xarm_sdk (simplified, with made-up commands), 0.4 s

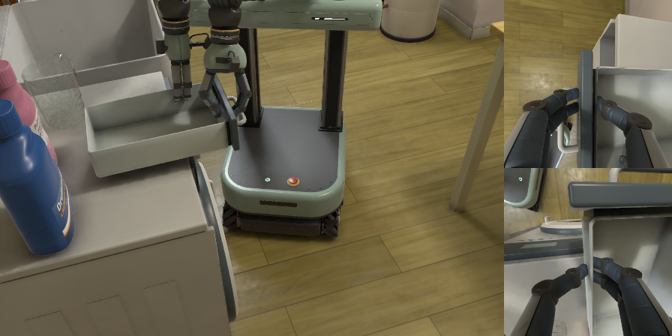R 621 -180 935, 20 -3 -98, 88 44 17, 0, tips 0 -6 144, 12 7 146, -12 7 146. L 694 -59 946, 34 -2 -94, 38 -91 16, 17, tips 0 16 145, 12 -18 146, -12 -18 146. Camera 1557 167 1596, -72 -15 -68, -15 99 -5
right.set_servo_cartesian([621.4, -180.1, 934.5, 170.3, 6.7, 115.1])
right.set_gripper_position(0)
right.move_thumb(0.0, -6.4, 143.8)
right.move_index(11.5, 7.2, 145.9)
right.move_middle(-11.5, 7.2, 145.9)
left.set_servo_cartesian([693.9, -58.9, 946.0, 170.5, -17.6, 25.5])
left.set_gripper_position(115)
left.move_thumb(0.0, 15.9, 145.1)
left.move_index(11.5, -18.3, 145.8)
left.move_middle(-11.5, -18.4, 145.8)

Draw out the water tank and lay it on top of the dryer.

right.set_servo_cartesian([615.6, -254.1, 921.1, 170.0, 7.0, 115.1])
right.set_gripper_position(2)
right.move_thumb(0.0, 18.9, 127.5)
right.move_index(11.5, -15.6, 133.7)
right.move_middle(-11.5, -15.4, 133.8)
left.set_servo_cartesian([687.7, -132.1, 932.8, 169.6, -18.1, 25.7])
left.set_gripper_position(16)
left.move_thumb(0.0, -13.9, 127.8)
left.move_index(11.5, 4.3, 135.8)
left.move_middle(-11.5, 4.4, 135.8)
